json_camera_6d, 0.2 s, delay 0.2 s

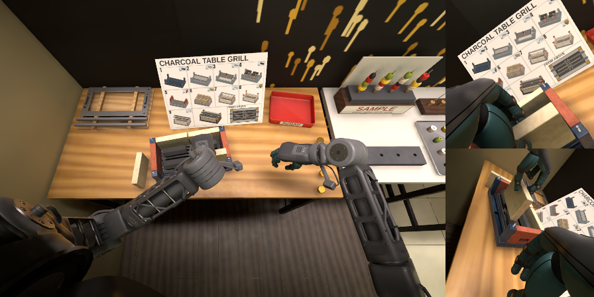R 203 56 698, 0 38 92, -90 -40 17, 20, tips 15 29 124, 24 65 125, 6 64 125, -10 40 66. L -48 21 686, -1 37 93, 19 91 -37, 17, tips 15 -31 124, 23 -62 126, 6 -62 125, -10 -42 56. Base. Head 35 66. Camera 824, 0 -40 -91
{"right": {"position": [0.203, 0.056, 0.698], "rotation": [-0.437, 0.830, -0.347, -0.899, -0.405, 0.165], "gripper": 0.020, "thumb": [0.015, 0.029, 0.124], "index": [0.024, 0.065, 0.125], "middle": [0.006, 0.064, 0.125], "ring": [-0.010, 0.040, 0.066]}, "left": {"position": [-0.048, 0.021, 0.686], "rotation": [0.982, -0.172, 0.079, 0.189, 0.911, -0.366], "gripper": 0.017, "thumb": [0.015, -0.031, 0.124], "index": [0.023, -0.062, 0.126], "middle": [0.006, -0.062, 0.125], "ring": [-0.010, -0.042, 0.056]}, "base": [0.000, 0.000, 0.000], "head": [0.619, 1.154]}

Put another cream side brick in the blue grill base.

{"right": {"position": [0.203, 0.056, 0.698], "rotation": [-0.437, 0.830, -0.347, -0.899, -0.405, 0.165], "gripper": 0.020, "thumb": [0.016, 0.029, 0.125], "index": [0.024, 0.065, 0.125], "middle": [0.005, 0.064, 0.125], "ring": [-0.010, 0.040, 0.066]}, "left": {"position": [-0.049, 0.026, 0.702], "rotation": [0.982, -0.174, 0.076, 0.189, 0.916, -0.354], "gripper": 0.002, "thumb": [0.017, -0.049, 0.117], "index": [0.021, -0.050, 0.122], "middle": [0.006, -0.053, 0.122], "ring": [-0.010, -0.043, 0.056]}, "base": [0.000, 0.000, 0.000], "head": [0.618, 1.154]}
